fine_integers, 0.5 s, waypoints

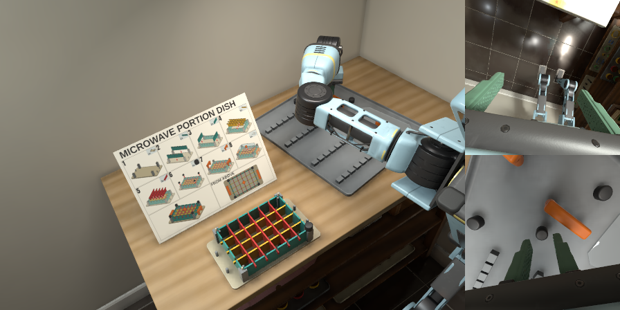R -117 -760 60, 0 0 -100, -72 69 0, 32. L 387 193 248, 0 0 -100, 0 -100 0, 110. Base. Camera 736 -4 905, -35 -62 -70, -80 59 -13
-11663,-75958,6023,12288,-28883,-56,3204,38660,19297,24755,31398,-1,-10,11000,0,0,0

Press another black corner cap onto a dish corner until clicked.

-11517,-76021,3448,12283,-28873,-49,3204,38668,19295,24750,31398,-4,-10,11000,8,8,0
